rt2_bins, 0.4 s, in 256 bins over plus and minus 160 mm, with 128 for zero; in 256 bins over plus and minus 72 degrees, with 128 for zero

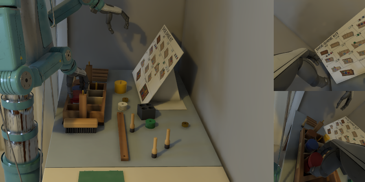R 234 30 84, 0 1 -100, 63 77 1, 48, tips 16 16 124, 23 79 125, 6 78 125. L 415 369 264, 28 8 -96, -91 -28 -30, 55, tips 16 -11 124, 24 -82 125, 6 -81 125. Base. Camera 325 -1510 800, 9 91 -41, 100 -8 5

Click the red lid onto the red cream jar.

0 128 128 120 128 128 128 168 128 128 128 128 128 128 128 128 128 128 128 128 128 128 128 109 128 128 128 128 128 128 128 128 128 128 128 128
